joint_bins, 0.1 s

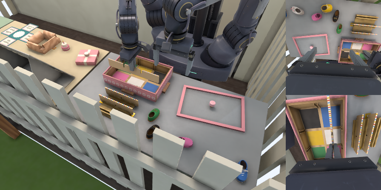R joints 3 17 14 118 -31 53 -59, 377 -190 121, 1 -1 -100, 100 0 1, 4. L joints -36 30 -4 80 -15 81 36, 444 26 267, 0 0 -100, 0 -100 0, 110. Torso joints 477. Base. Camera 937 190 732, -55 -32 -77, -47 88 -4

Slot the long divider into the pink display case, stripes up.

128 126 128 135 127 123 131 1 128 128 128 128 128 128 128 255 128 128 128 128
